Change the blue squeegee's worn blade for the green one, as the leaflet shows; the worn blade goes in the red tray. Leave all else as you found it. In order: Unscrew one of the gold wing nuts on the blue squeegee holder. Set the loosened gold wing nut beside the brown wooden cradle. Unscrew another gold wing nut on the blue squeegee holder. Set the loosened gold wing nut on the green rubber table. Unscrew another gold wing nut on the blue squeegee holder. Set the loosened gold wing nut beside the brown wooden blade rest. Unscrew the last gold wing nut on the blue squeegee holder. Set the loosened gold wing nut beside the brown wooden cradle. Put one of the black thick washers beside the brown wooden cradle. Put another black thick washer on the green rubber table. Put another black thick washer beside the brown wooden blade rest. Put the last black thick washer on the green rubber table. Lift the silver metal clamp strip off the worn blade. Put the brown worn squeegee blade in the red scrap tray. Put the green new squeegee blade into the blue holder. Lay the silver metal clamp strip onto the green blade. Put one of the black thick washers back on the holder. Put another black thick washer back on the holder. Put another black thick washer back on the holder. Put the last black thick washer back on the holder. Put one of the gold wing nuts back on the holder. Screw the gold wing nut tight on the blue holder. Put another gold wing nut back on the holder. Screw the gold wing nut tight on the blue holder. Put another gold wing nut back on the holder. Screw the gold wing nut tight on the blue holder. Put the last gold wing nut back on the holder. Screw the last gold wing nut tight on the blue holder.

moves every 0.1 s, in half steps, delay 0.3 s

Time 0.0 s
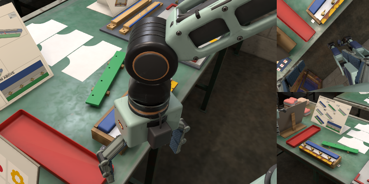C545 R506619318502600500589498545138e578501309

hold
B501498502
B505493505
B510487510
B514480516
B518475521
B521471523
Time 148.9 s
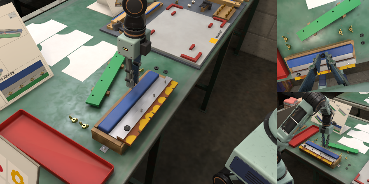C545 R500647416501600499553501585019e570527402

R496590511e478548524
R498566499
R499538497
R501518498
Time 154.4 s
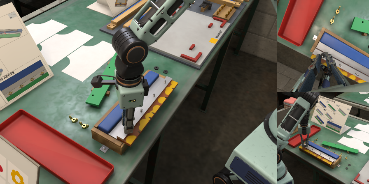C545 R498654370500600500478500597019e559526392

R480478507499502502500
R461472517500508500500
R432480531500514500500
R403492544500520500500e450548517
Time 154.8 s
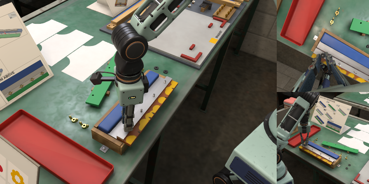C545 R497650370500600500478500598019e561524392

R390500549500522500500e440560515
R388500551502522501500e434564504
R389500549501522503500
R386504550501524503500
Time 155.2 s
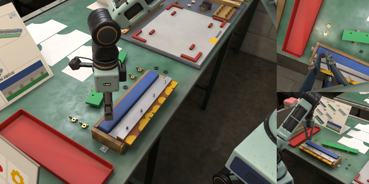C545 R480646378501600499490501599019e555530394

R389516549501524503500
R396532545503522503500
R430568531503514503500
R464596516503506503500
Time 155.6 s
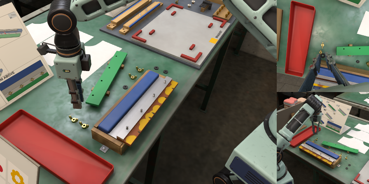C545 R455647388501600498507502600019e540546393

R484590507
R496568500
R500540500
R502518501
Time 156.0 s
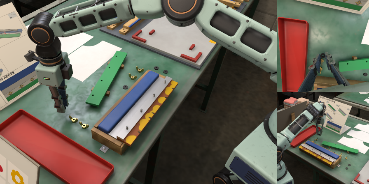C545 R443663394501600499516501599019e527566388

hold
hold
R500504500501500498515
Re501508503
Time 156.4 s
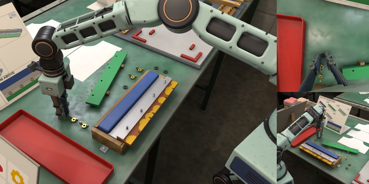C545 R442670394500600500516500599019e525571388

R500504500500500500500
hold
R500500500
R500492500
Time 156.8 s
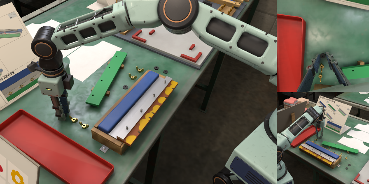C545 R442670394500600500516500599032e525572388

R500476500500500500504
R500454500
R504430500500504500500
R515408500500512500500
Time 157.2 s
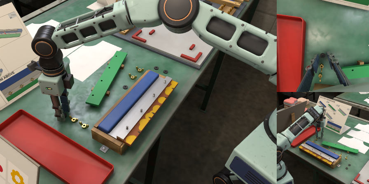C545 R442669394500600500516500599034e526571389

R540412501500532500500
R578442503499562497500
R606472505499584497500e577400522
R617490503499590497500e579408512
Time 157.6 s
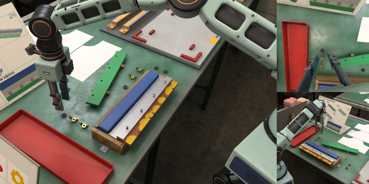C545 R445652394499600500523500597038e529561389

R621498502499594497500e576412498
R619500504499594497500
R621502504499596497500
R619502504499594497500
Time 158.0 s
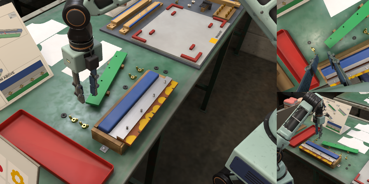C545 R468646395499600500576500565038e545539393

R619500504499592497500
R613500503499588497500
R595504503499578497500
R572508502499558497500
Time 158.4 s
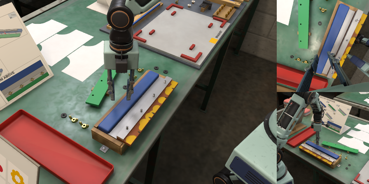C545 R494647396499600500600501499038e560522387

R542508502499534497500
hold
R503502499
hold
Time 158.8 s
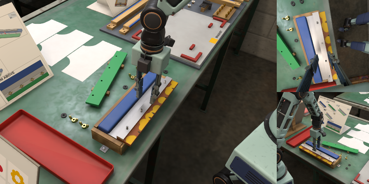C545 R513648397499600500586500449038e569513379

hold
R499508502
R499518502
R498528499
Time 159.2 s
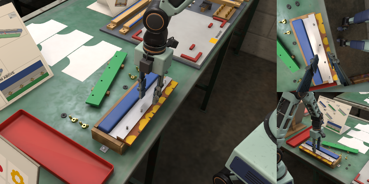C545 R514648396500600500585500447038e570512379

R501532498
R500526500e490512513
R500514500e496508509
Re499502504
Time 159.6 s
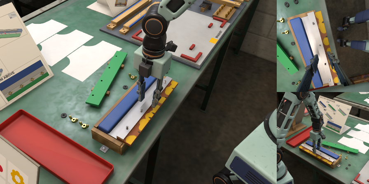C545 R514653396500600499585500447038e567514380

hold
hold
R500500500500500500462
hold
hold
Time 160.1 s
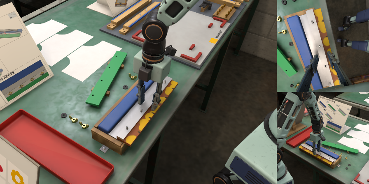C545 R514655396500600500585500447038e566516382

hold
hold
hold
hold
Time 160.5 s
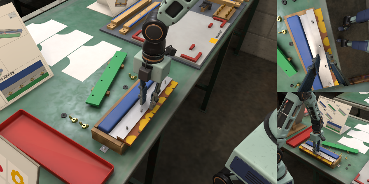C545 R514655396500600500585500447024e566516382

hold
R500494500
R500488500
R500482500
R500482500
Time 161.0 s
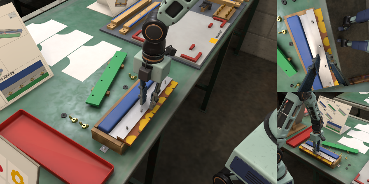C545 R514655396500600500585500447023e566516382

R500482500
R499482504
R492480516
R483480532
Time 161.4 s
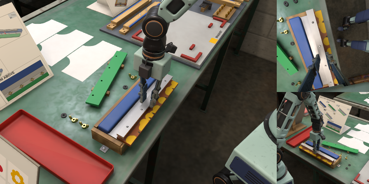C545 R514652396500600500585500447023e568515381

R469490557
R463506572
R472524556
R483534532
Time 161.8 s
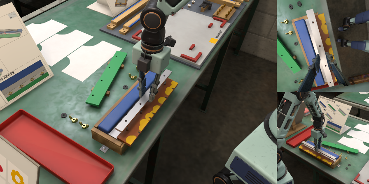C545 R512648400500600500585500447023e569514381

R493528512
R497514501
hold
R501502498
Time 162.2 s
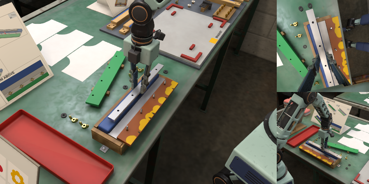C545 R506653412501600499585499447023e564521389

hold
hold
R500500500
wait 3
R500500500500500500515
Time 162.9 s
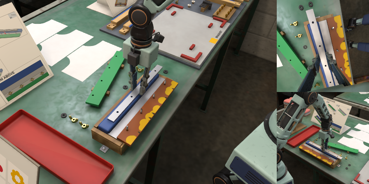C545 R506654412500600500585500447023e563522389

hold
hold
hold
R500498500
R500492500
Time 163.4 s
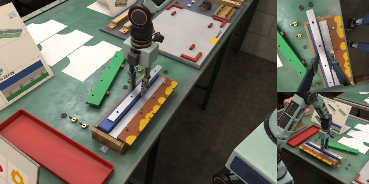C545 R506654412500600500585500447038e563522389

R504482495500500500526
R510470485
R522466466
R539476440
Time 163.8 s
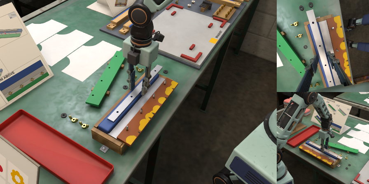C545 R506653412500600500585500447038e563521389

R546490426
R539502438
R524508462
R511506483
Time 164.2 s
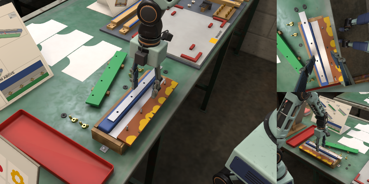C545 R512647402500600500585500447064e568515382

hold
hold
hold
R500512500
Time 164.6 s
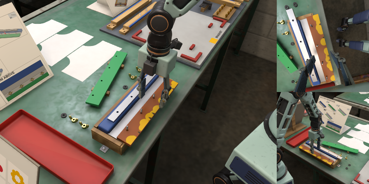C545 R517648395500600500585500447064e571511377

R500524500
R497536501
R498540499
R500532500
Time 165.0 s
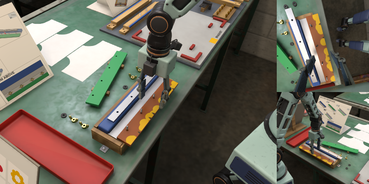C545 R517649395500600500585500447064e570512377

R502518501
R500506500
hold
hold
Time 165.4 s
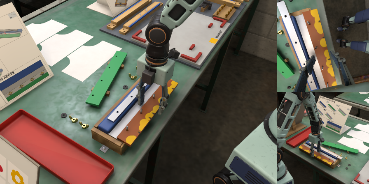C545 R517657395500600499585499447064e565515380

R500500500500500500460
R500500500500500500460
R500500500500500500460
R500500500500500500460
R500500500500500500460
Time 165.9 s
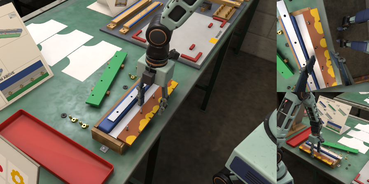C545 R517658395500600500585500447064e565516381

R500500500500500500490
R500500500500500500490
R500500500500500500490
hold
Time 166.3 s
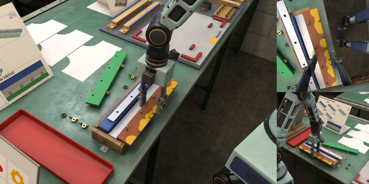C545 R517658395500600500585500447049e565516381

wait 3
R500490500
R500480500
R500474500
R500474500e519490497
R500474500
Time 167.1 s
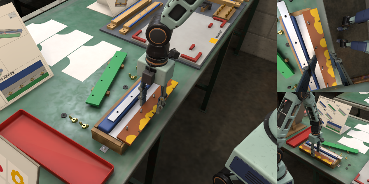C545 R517656395500600500585500447049e565515380

R498472499
R485464494500492500500
R467458485500482500500
R436468471500462500500
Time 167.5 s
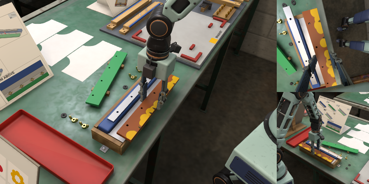C545 R517651395500600500585500447049e569513379

R406484455500444500500
R391496449500436500500
R386498447499432502500
R386498445499432502500e433550519
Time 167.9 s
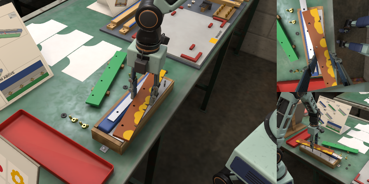C545 R509644391500600500592500462049e569512377

R388500445499434502500
R387500447499434504500
R387500447499434504500
R386500447499434502500
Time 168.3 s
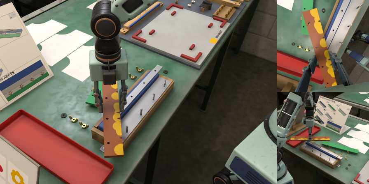C545 R481643378501600500598499518049e555521380

R387504447499434502500
R401524452500440504500
R417546461500452504500
R449556476501472503500e458570486
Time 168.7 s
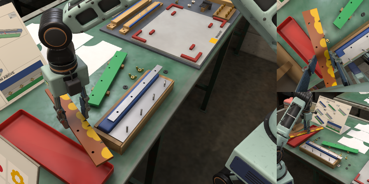C545 R457643366502600500577499564049e538536379

R480554492499490502500e483542500
R496530500499498504500
hold
hold
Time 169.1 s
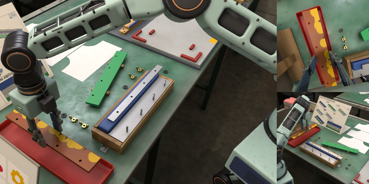C545 R442654358502600500554499584049e524555373

hold
R497518497
R495538491
R495548491
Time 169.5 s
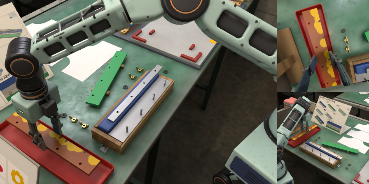C545 R442656359500600500554500584049e523557373

R499544497
R501526503
hold
hold
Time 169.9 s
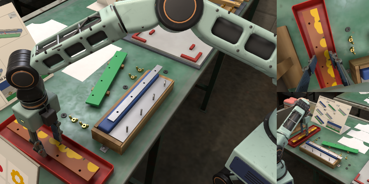C545 R441664357500600500554500584049e521561372

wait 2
R501502498
R501506498
R500508500
R500506500
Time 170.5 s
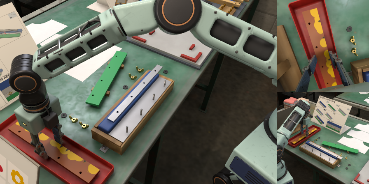C545 R441666358500600500554500584049e521563372

R500506500
R500506500
R500500500500500500500
hold
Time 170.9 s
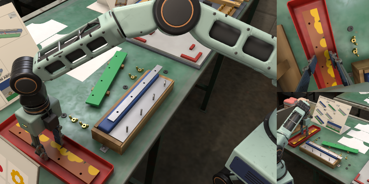C545 R441668358500600500554500584049e520564372

hold
hold
hold
hold
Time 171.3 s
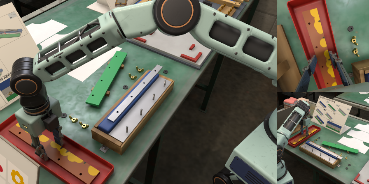C545 R441668358500600500554500584049e520564372

R500498500500500500513
R500500500
hold
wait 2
R500482500
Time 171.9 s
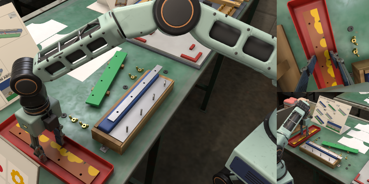C545 R441668358500600500554500584062e520564372

R500454500500498500508
R500438500
R500440500
R508436514499506497500
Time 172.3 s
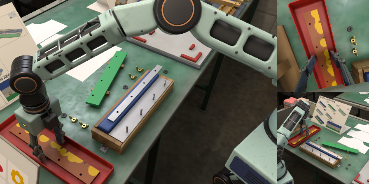C545 R441665358500600500553500584062e521563372

R516422536498516499500
R528434567500528500500
R540468591501540498500
R545494606501546498500e540474552
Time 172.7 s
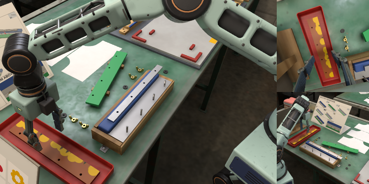C545 R442651360500600500556500583070e523555372

R546500608500546500500
R548500609500548500500
R546500608500548500500
R548500609499548497500
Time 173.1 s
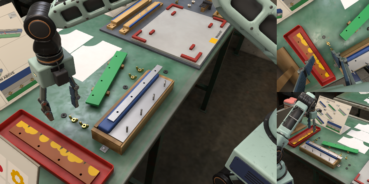C545 R450644380500600500578500562070e532546381

R548500609501548498500
R546500608500546500500
R546500608500546500500e530504540
R545500606501546498500e526508538
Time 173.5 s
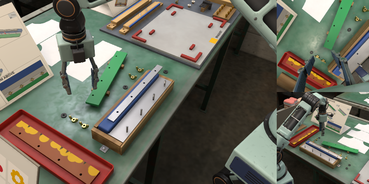C545 R461644404500600500595500530070e540542390

R546502606501546498500
R541520598502542501500
R536546583502536501500
R523558556501524498500
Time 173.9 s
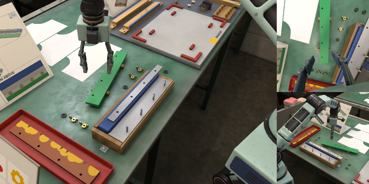C545 R471644428500600500600500494070e547542398

R511556526501512498500
R502538505
hold
R498502499
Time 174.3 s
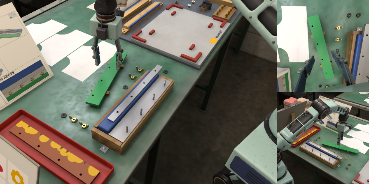C545 R477654444500600499596499471070e548548405

hold
hold
hold
R500508500
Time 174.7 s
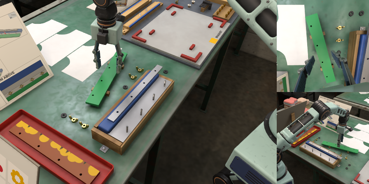C545 R477657444500600500596500471070e547551406

R500520500
R500532500499498502500
R500536500
R502528501500500500500
R500514500
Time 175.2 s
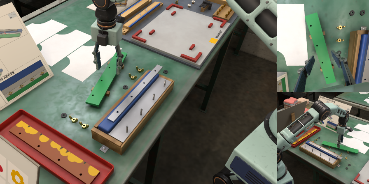C545 R477659444500600500596500471070e547552406

R500506500
hold
R500500500
R500500500500500500460
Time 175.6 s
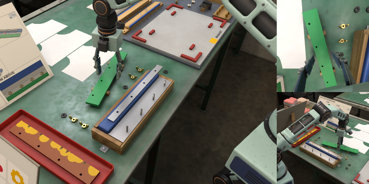C545 R477665444500600500596500472070e546555407

R500500500500500500460
R500500500500500500460
R500500500500500500460
R500500500500500500490
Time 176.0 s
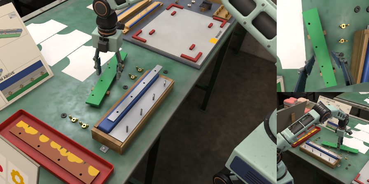C545 R477665444500600500596500472067e546555407

R500500500500500500490
R500500500500500500490
hold
hold
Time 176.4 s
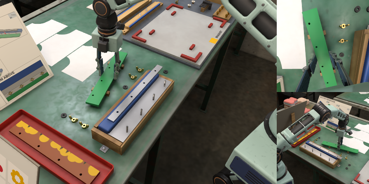C545 R477665444500600500596500472049e546555407

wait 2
R500494500
R500484500
R500464500
R503442497
R510418487500502500500e527448487
R522408470500504500500e536430480
